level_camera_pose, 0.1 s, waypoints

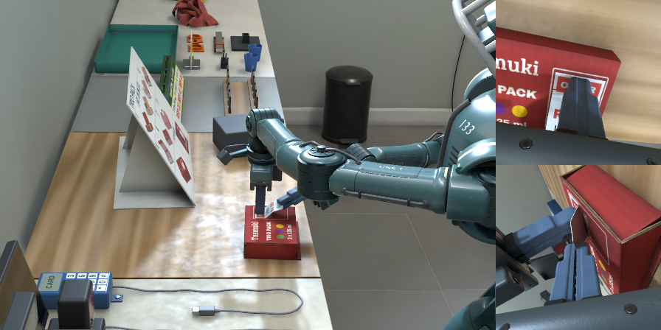R 104 865 1609, -84 31 -45, 36 93 -1, 0. L 51 878 1606, 0 100 2, 4 -2 100, 0. Base. Camera 932, 1 43 90, 100 -3 0
R526716652416531455536593499000 L513720652500600502504498600000 B500500500

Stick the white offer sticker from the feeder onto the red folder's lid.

R526717652417531454536593498002 L512722652499600502503498600000
